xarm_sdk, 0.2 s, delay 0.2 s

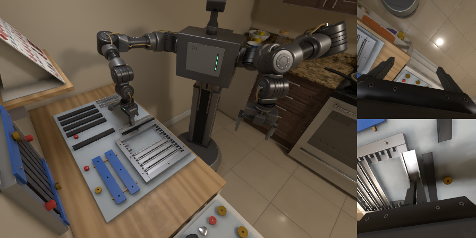R 542 -247 936, 4 10 -99, -42 -90 -11, 4. L 517 345 1119, 0 0 -100, 0 100 0, 110. Base. Camera 1106 262 1621, -69 -28 -66, -41 91 4
right.set_servo_cartesian([541.9, -246.6, 935.7, -173.7, 0.3, -25.0])
right.set_gripper_position(34)
left.set_servo_cartesian([517.5, 345.0, 1119.3, 180.0, 0.0, -180.0])
left.set_gripper_position(850)
base.move(0.0, 0.0, 0.0)

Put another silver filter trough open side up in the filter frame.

right.set_servo_cartesian([590.3, -160.2, 930.2, -171.4, 0.1, -25.0])
right.set_gripper_position(70)
left.set_servo_cartesian([517.4, 344.9, 1119.2, 180.0, 0.0, -180.0])
base.move(0.2, 0.0, 0.0)
